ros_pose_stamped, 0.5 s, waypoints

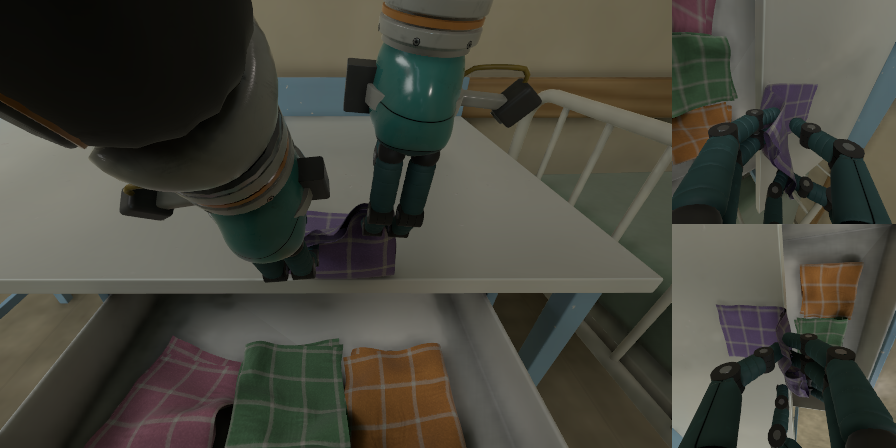R 441 -43 901, 19 8 -98, -98 2 -19, 0, tips 0 -6 143, 12 6 145, -12 7 145. L 437 37 884, 64 -8 -76, 77 7 64, 9, tips 0 15 145, 12 -12 147, -12 -12 147. Base. Head 0 34. Camera 197 0 1058, 83 0 -56, 0 -100 0
right_pose: {position: {x: 0.4414, y: -0.0431, z: 0.9013}, orientation: {x: -0.699, y: 0.707, z: -0.040, w: 0.095}}
right_gripper: {position: 0.0000}
right_thumb: {thumb_x: 0.0000, thumb_y: -0.0062, thumb_z: 0.1429}
right_index: {index_x: 0.0115, index_y: 0.0064, index_z: 0.1449}
right_middle: {middle_x: -0.0115, middle_y: 0.0069, middle_z: 0.1454}
left_pose: {position: {x: 0.4370, y: 0.0374, z: 0.8840}, orientation: {x: 0.653, y: 0.676, z: 0.204, w: 0.276}}
left_gripper: {position: 0.0091}
left_thumb: {thumb_x: 0.0000, thumb_y: 0.0146, thumb_z: 0.1451}
left_index: {index_x: 0.0115, index_y: -0.0117, index_z: 0.1466}
left_middle: {middle_x: -0.0115, middle_y: -0.0115, middle_z: 0.1469}
base: {forward: 0.0000, left: 0.0000, turn_left: 0.000}
head: {pan: 0.000, tilt: 0.599}

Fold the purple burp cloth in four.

right_gripper: {position: 0.0010}
right_thumb: {thumb_x: 0.0000, thumb_y: -0.0015, thumb_z: 0.1407}
right_index: {index_x: 0.0115, index_y: 0.0018, index_z: 0.1429}
right_middle: {middle_x: -0.0115, middle_y: 0.0031, middle_z: 0.1438}
left_pose: {position: {x: 0.4368, y: 0.0372, z: 0.8856}, orientation: {x: 0.653, y: 0.675, z: 0.204, w: 0.276}}
left_gripper: {position: 0.0005}
left_thumb: {thumb_x: 0.0000, thumb_y: 0.0061, thumb_z: 0.1453}
left_index: {index_x: 0.0115, index_y: -0.0025, index_z: 0.1467}
left_middle: {middle_x: -0.0115, middle_y: -0.0004, middle_z: 0.1470}
base: {forward: 0.0004, left: -0.0001, turn_left: 0.000}
head: {pan: -0.003, tilt: 0.599}
